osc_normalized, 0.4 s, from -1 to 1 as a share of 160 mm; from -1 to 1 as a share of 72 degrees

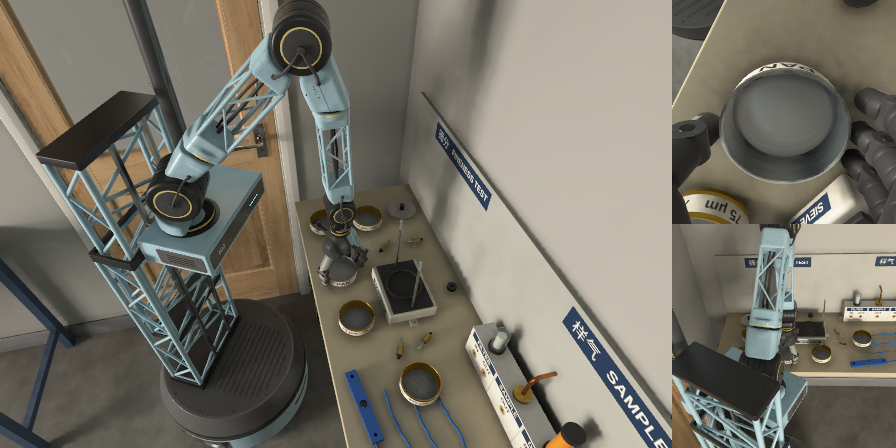R 447 135 40, -1 0 -100, 48 88 0, 107, tips 0 -64 176, 30 66 178, 0 66 178, -30 66 178. Base. Camera 689 -664 1093, -21 67 -71, 96 28 -2

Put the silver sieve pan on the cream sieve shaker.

[-0.001, -0.004, -0.014, 0.000, 0.000, 0.000, -0.51, 0.000, -0.065, -0.007, 0.000, 0.029, -0.007, 0.000, 0.029, -0.007, 0.000, 0.029, -0.007, 0.000, 0.000, 0.000]
